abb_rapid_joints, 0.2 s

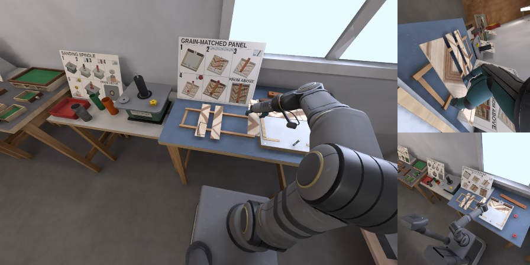R joints 0 1 -16 108 47 65 -129, 462 7 942, 41 -2 -91, 7 100 1, 28, tips 12 11 104, 13 67 105, 5 38 53. Torso joints 408. Base. Camera 12 172 1371, 59 11 -80, 18 -98 0
MoveAbsJ [0.5,1.2,-15.9,108.3,47.1,65.2,-128.8], vmax, fine, tool0;
g_MoveTo 28.4;
Set_thumb [12.2,11.2,104.3];
Set_index [12.9,66.5,105.4];
Set_middle [5.1,37.9,52.9];
Set_torso [407.5];
Set_base [0.0,0.0,0.0];

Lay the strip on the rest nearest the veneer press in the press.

MoveAbsJ [1.5,-1.7,-16.8,111.5,47.1,58.7,-121.9], vmax, fine, tool0;
g_MoveTo 12.8;
Set_thumb [13.7,24.7,102.5];
Set_index [14.0,53.7,103.5];
Set_middle [5.1,37.9,52.8];
